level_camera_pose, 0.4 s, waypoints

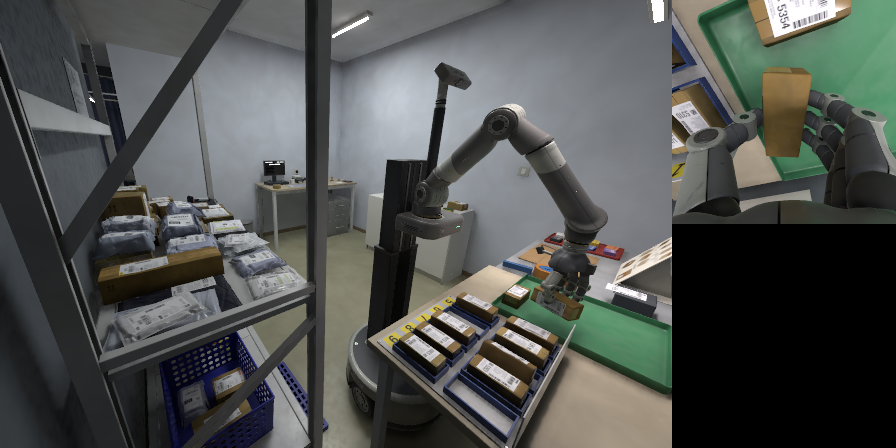R 782 477 729, 0 100 0, 96 0 29, 49, tips 0 -37 175, 30 35 178, 0 35 178, -30 35 178. Base. Camera 1434, 1 31 95, 100 -3 0
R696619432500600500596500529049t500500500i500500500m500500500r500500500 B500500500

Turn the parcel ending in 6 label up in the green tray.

R695634430500600501589500545034t500514497i500492499m500491498r500492499
